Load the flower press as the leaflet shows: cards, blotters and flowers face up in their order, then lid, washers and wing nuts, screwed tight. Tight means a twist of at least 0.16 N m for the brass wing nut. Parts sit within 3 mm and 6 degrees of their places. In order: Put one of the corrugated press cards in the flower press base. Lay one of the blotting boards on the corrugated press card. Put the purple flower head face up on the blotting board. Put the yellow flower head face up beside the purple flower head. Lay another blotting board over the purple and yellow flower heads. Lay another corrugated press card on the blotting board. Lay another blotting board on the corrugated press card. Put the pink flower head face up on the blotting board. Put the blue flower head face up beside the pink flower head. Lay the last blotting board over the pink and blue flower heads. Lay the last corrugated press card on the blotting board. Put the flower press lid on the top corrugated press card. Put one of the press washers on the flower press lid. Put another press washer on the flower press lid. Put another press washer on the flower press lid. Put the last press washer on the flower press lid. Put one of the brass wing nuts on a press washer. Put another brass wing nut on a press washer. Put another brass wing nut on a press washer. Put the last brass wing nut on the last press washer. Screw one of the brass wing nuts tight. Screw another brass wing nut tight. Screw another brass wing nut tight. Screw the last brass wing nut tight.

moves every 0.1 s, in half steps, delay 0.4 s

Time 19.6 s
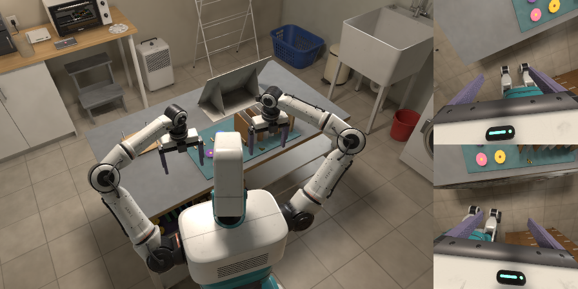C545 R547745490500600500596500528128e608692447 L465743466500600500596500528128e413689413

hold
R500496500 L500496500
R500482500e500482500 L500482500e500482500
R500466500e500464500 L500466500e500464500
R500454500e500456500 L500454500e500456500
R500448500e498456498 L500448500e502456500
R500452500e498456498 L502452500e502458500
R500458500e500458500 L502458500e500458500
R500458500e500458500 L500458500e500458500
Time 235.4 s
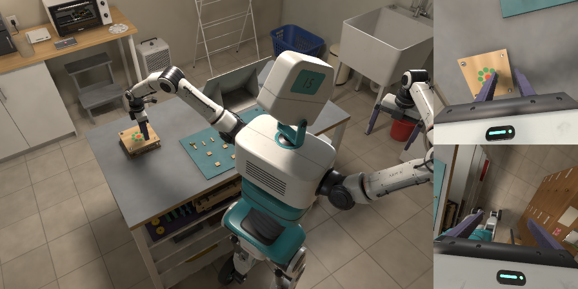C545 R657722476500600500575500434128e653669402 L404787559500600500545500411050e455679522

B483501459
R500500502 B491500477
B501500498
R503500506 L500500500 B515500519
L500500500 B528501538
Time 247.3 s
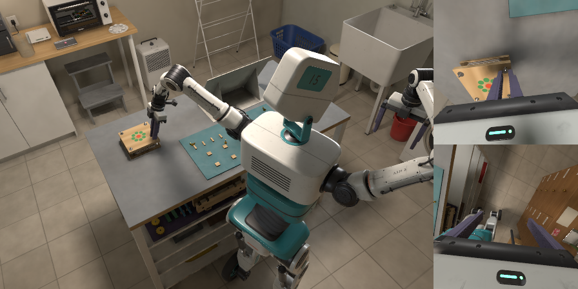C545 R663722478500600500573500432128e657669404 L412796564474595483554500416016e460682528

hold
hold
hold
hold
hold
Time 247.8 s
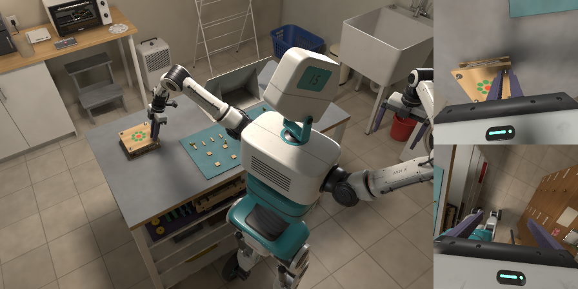C545 R663722478500600500573500432128e657669404 L412798564474595483554500416027e460683529

hold
L500474500500504498500
L506450503500510498500e505478469
L536452517500520496500e511472469
L569470532499530494500
L596488544499536492500
L611502550501538492500
L617508552501536494500e515488515
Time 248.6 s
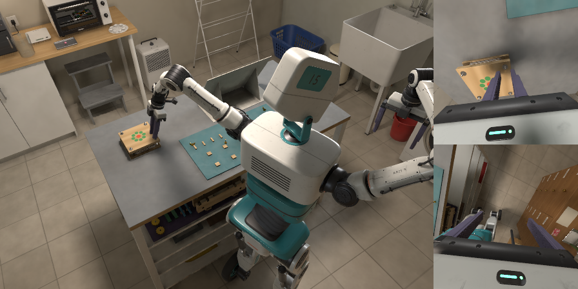C545 R663722478500600500573500432128e657669404 L413791564474595485549499413028e461680526

L617510552501536494500
L619510552499538492500
L619510552499538494500
L619508552501536494500
L617508552503536494500e507514537
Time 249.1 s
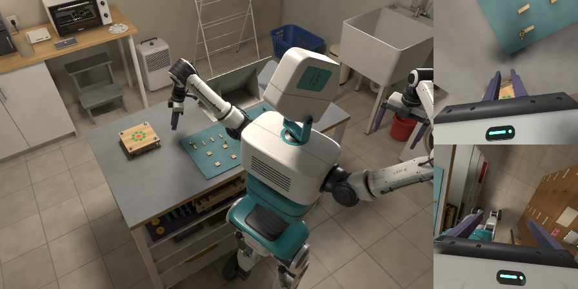C545 R663722478500600500573500432128e657669404 L441790577476597494517498401028e466674526

L617508552504538496500e508520543
L617510554502538498500
L617508554502538498500
L619508554504538498500
L619508552504538498500
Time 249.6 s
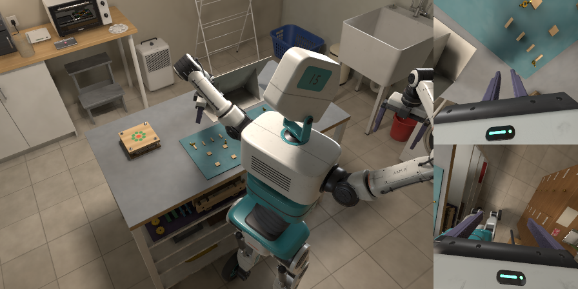C545 R663722478500600500573500432128e657669404 L473792592479598502481498402028e470675536

L619508552504536498500
L617508554504538500500
L617506554504538500500e560528561
L617506556506538501500e579512555
L619506556506540501500e593504548
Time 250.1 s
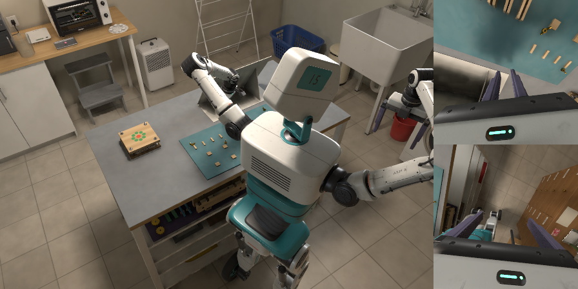C545 R663722478500600500573500432128e657669404 L506794606482598511448500415028e475683552

L621506554506540501500e598506542
L621506554506540501500
L619506552506538501500
L609508547506536501500
L571518532506530501500
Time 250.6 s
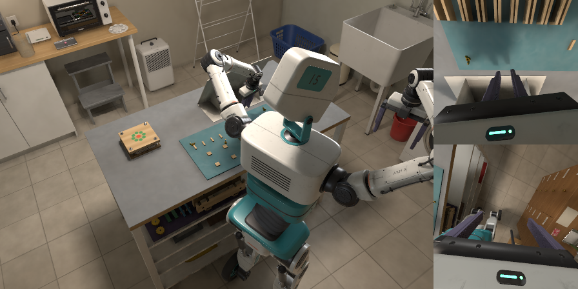C545 R663722478500600500573500432128e657669404 L537796621485597520421501438028e494690569

L534528517504522502500
L511518507502512500500
L502506504
hold
hold
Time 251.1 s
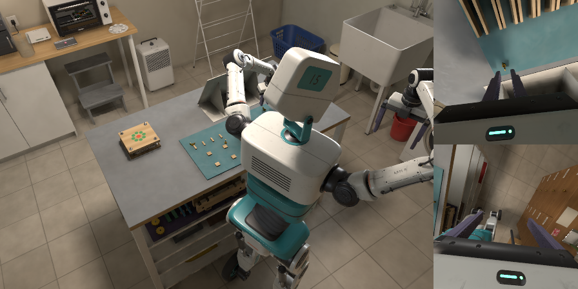C545 R663722478500600500573500432128e657669404 L563800631489595528406500465028e518694576

hold
L496518502
L494536505
L496538504
L500528502
L500516500
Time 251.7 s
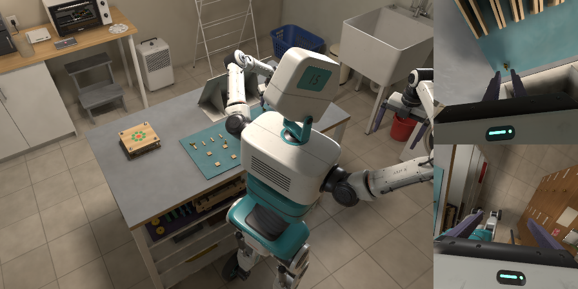C545 R663722478500600500573500432128e657669404 L563802632491595529405500468028e519696576

L500510498500500500472
hold
L500502500
hold
L500500500
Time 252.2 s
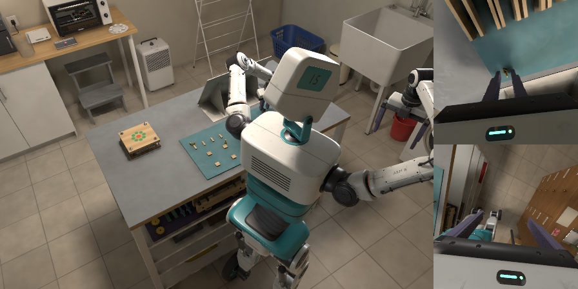C545 R663722478500600500573500432128e657669404 L562810633490595529405500468028e521700578

hold
L500496500
L500476500
L498452498498496500500
L485432491498488498500
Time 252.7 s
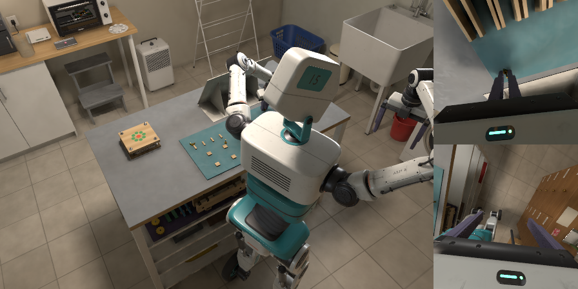C545 R663722478500600500573500432128e657669404 L562810633491595529405500468012e521700578

L466424483498482498500
L431446468496476498500e424470479
L400476455496474498500e401482475
L383494446496472498500
L381496444496470498500
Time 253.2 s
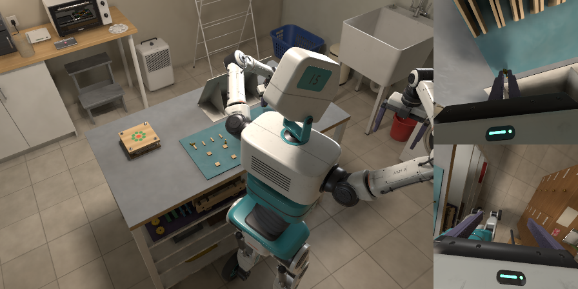C545 R663722478500600500573500432128e657669404 L561801632490596528406501465012e518695576

L381494444496470498500
L383494444496472500500
L383496444496472500500e424486438
L383496444496472500500e446466431
L381494444496472502500
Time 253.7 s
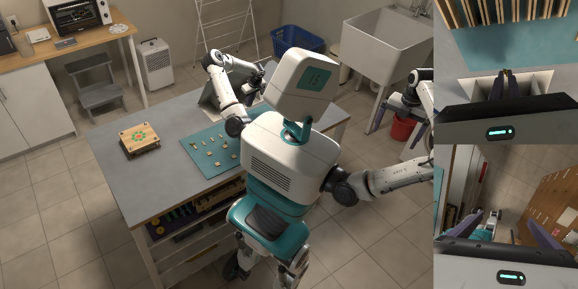C545 R663722478500600500573500432128e657669404 L536793620488597523418503443012e491690567

L381494444496470502500
L379494444496470502500
L381494444496470502500
L383492446498472502500
L383492446498472502500
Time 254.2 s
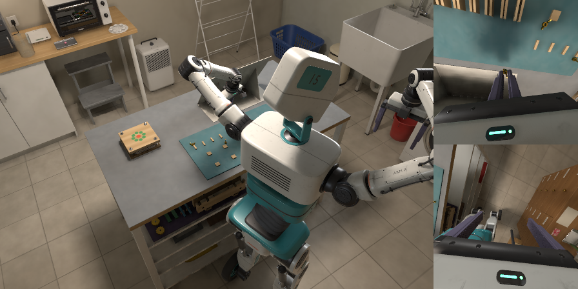C545 R663722478500600500573500432128e657669404 L505792605485597516435503424012e471685549

L383494446498472502500
L383494446498472502500
L383492446498472502500
L383492444498472502500
L385494444498472504500e486504457
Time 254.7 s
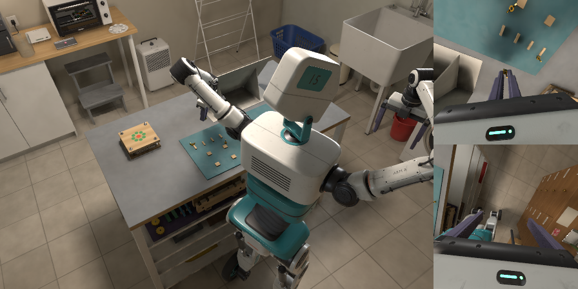C545 R663722478500600500573500432128e657669404 L473790590481598510458501409012e466675529

L385492446498472504500
L385492446498470504500
L385492446498470504500
L385494446501472506500e482520478
L385494446501472506500e480524480
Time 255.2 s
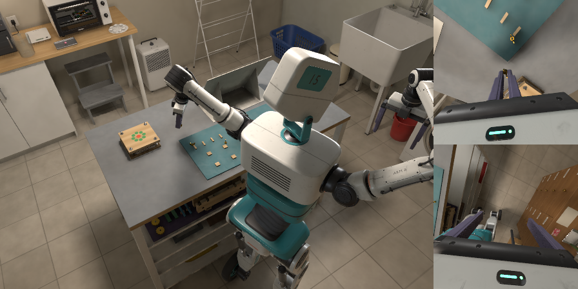C545 R663722478500600500573500432128e657669404 L441788575478598504483500401012e462674515

L385492446501472506500e479528488
L389492448499472506500e477530494
L404496454499472506500
L425500465501476506500
L458508482501484506500
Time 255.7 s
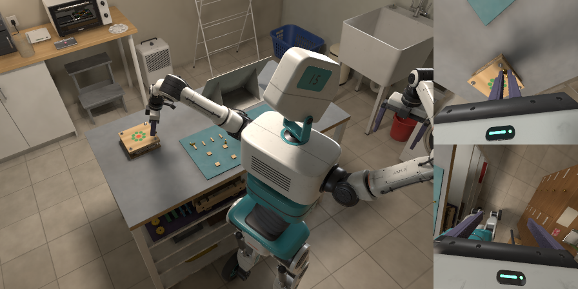C545 R663722478500600500573500432128e657669404 L410787559475597497511500401012e458679507

L486514495500492504500
L498516500500496502500
L502516502
L502516502
L500514500
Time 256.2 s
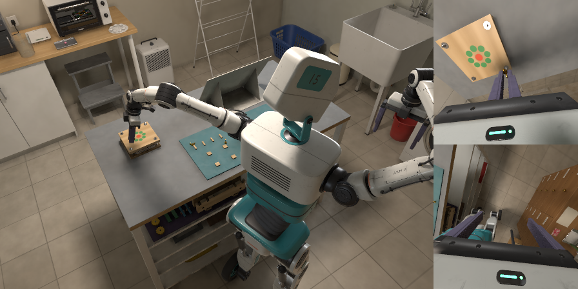C545 R663722478500600500573500432128e657669404 L387786549473596491533500406012e453687507

L500508500
hold
hold
hold
hold
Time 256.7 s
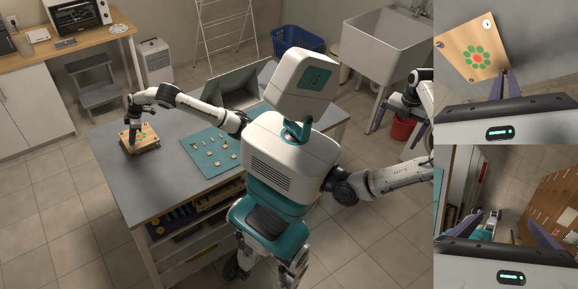C545 R663722478500600500573500432128e657669404 L387791549473596491534501406012e452688509

L498502500
L494504499
L492504497
L492504495
L492504495
L492504497
L492504497
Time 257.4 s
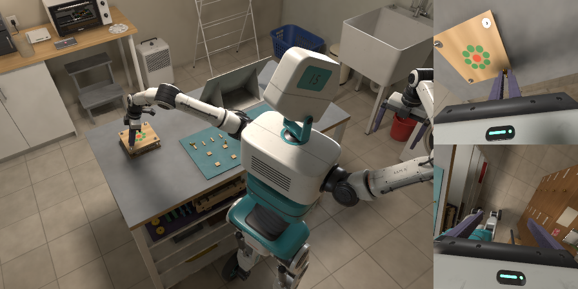C545 R663722478500600500573500432128e657669404 L386791548472596491534501406012e451689509

L492504497
L494504497
L496506496
L496510498
L498510500
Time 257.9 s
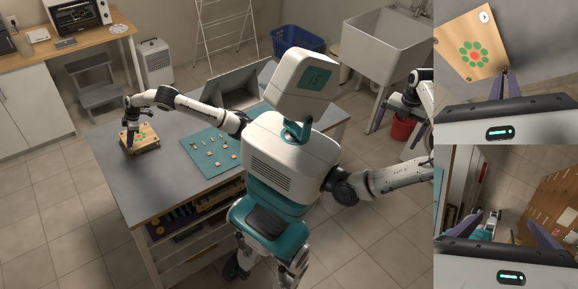C545 R663722478500600500573500432128e657669404 L384793547473596491534501406012e450691509

L500510500
L502510500
L500510500
L500510500
L500508500
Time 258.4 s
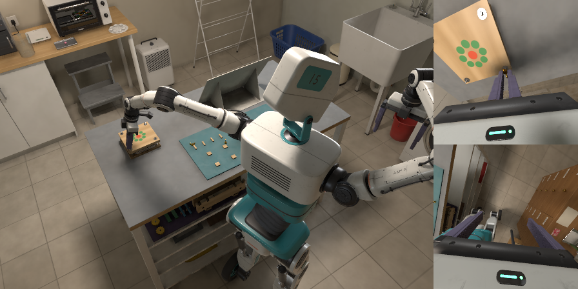C545 R663722478500600500573500432128e657669404 L383795547473596491534501406012e450692509

L500500500
hold
hold
hold
hold
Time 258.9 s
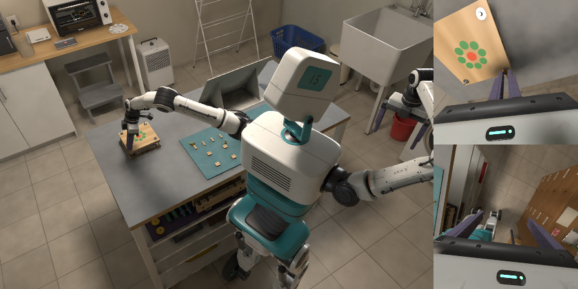C545 R663722477500600500573500432128e657669404 L383796547472596491534501406011e449693510

hold
L500500500500500500519
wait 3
L500496500
L500476500
L504456502500500498512
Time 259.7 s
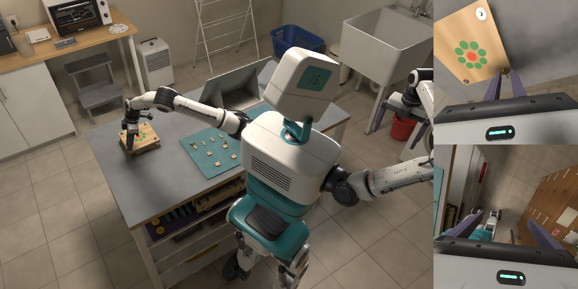C545 R663722478500600500573500432128e657669404 L383796547472596491534501406030e449693509

L519446510501502494500
L538450523503502488508
L568470542504504480500
L591490558508506473500
L600500561507506471500e496506498
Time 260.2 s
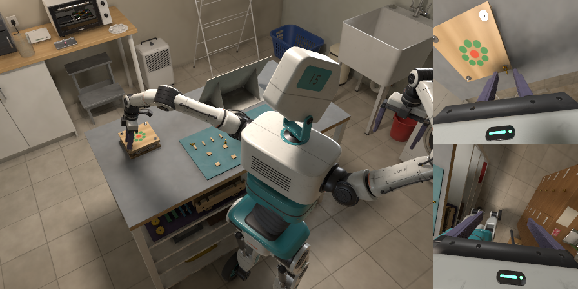C545 R663722478500600500573500432128e657669404 L384790547473596491534501406042e450690509

L589502554508504473500
L557514535506504481500
L525522516503502490500
L508516505
hold
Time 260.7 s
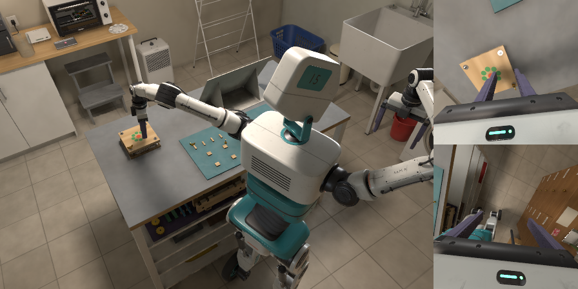C545 R663722478500600500573500432128e657669404 L405784560493600497530499405050e452687508

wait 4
L498500498
hold
hold
hold
B497500497
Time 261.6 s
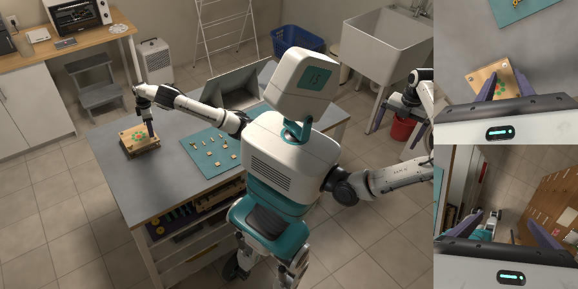C545 R663722478500600500573500432128e657669404 L411787564500600499529499404050e451690508

B488500489
B475500479
L498500498 B463501469
L498500498 B454502461
R498498496 B446502453
B440503448
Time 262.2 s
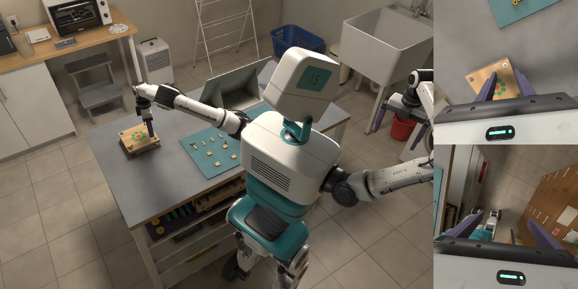C545 R662722475500600500572500431128e655669401 L411787564500600499528499404050e450690508

L500500500 B437503445
B436503445
B437503446
B441503449
B448503454
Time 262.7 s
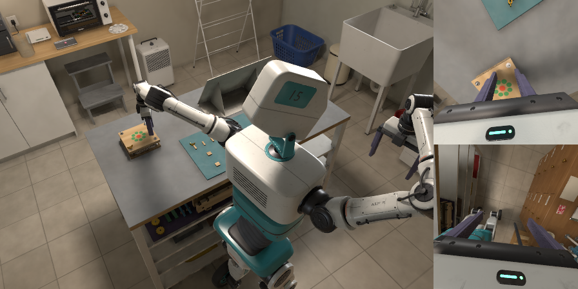C545 R645722440500600500561500421128e627669368 L411787568500600499512499401050e441690506

B456502461
B466501470
L502500500 B477500480
R504502502 B489500491
R504502504 L500500500 B491500504
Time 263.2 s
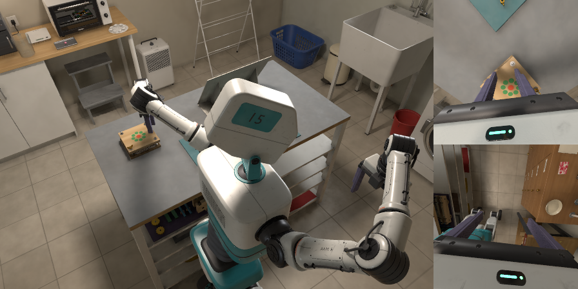C545 R615722400500600500544500410128e583669334 L411787572500600499493499400050e429690506

B481500520
B466499534
R490496499 L490500497 B457499541
L492500497 B459499539
B470499528
